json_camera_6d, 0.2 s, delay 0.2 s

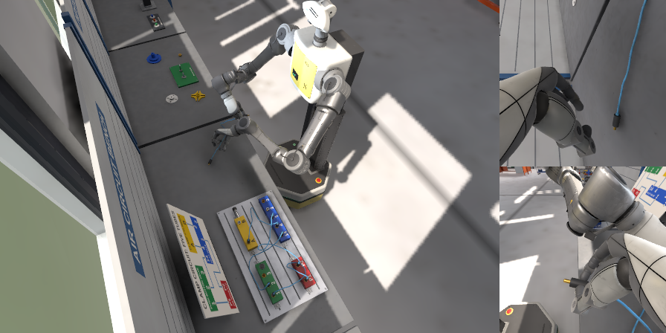R -30 -289 1674, 54 41 73, 10 83 -54, 2, tips 18 38 122, 19 62 123, 7 49 68, -11 47 60. L -183 -104 1620, -46 84 30, 76 54 -35, 15, tips 16 -29 122, 18 -73 123, 7 -47 80, -11 -43 72. Base. Camera 1406, 0 -54 -84
{"right": {"position": [-0.030, -0.289, 1.674], "rotation": [0.835, -0.365, -0.411, 0.097, 0.833, -0.544], "gripper": 0.002, "thumb": [0.018, 0.038, 0.122], "index": [0.019, 0.062, 0.123], "middle": [0.007, 0.049, 0.068], "ring": [-0.011, 0.047, 0.060]}, "left": {"position": [-0.183, -0.104, 1.620], "rotation": [0.455, -0.069, 0.888, 0.764, 0.543, -0.349], "gripper": 0.015, "thumb": [0.016, -0.029, 0.122], "index": [0.018, -0.073, 0.123], "middle": [0.007, -0.047, 0.080], "ring": [-0.011, -0.043, 0.072]}, "base": [0.000, 0.000, 0.000]}

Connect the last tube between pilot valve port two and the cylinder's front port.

{"right": {"position": [-0.030, -0.289, 1.674], "rotation": [0.835, -0.365, -0.411, 0.097, 0.833, -0.544], "gripper": 0.000, "thumb": [0.018, 0.050, 0.117], "index": [0.021, 0.051, 0.118], "middle": [0.007, 0.049, 0.068], "ring": [-0.011, 0.047, 0.060]}, "left": {"position": [-0.195, -0.097, 1.630], "rotation": [0.412, -0.096, 0.906, 0.811, 0.492, -0.316], "gripper": 0.015, "thumb": [0.016, -0.029, 0.122], "index": [0.017, -0.072, 0.123], "middle": [0.007, -0.047, 0.080], "ring": [-0.011, -0.043, 0.072]}, "base": [0.000, 0.000, 0.000]}
